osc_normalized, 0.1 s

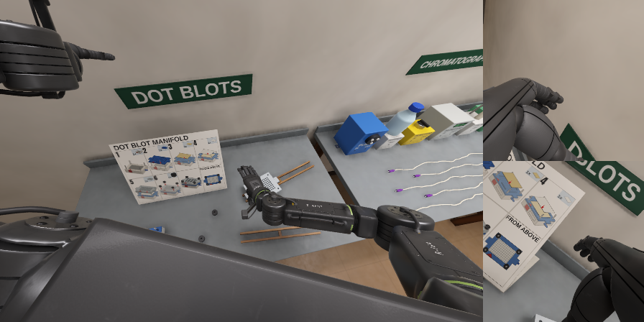R 390 66 152, 22 30 -93, 81 48 34, 81, tips 12 -31 89, 18 110 90, 3 111 91, -11 111 88, -26 106 69. L 425 432 579, 89 9 -45, 12 -99 4, 81, tips 13 10 103, 18 -89 104, 3 -90 105, -11 -90 102, -24 -88 86. Base. Camera 121 17 748, 54 12 -83, 22 -98 0

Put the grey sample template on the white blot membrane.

[0.072, -0.081, -0.086, -0.086, 0.046, 0.049, -1.00, 0.000, 0.000, 0.000, 0.000, 0.000, 0.000, 0.000, 0.000, 0.000, 0.000, 0.000, 0.000, 0.000, 0.000, 0.000, 0.001, -0.002, 0.000, 0.000, 0.000, 0.000, -1.00, 0.000, 0.000, 0.000, 0.000, 0.000, 0.000, 0.000, 0.000, 0.000, 0.000, 0.000, 0.000, 0.000, 0.000, 0.000, 0.000, 0.000, 0.000]
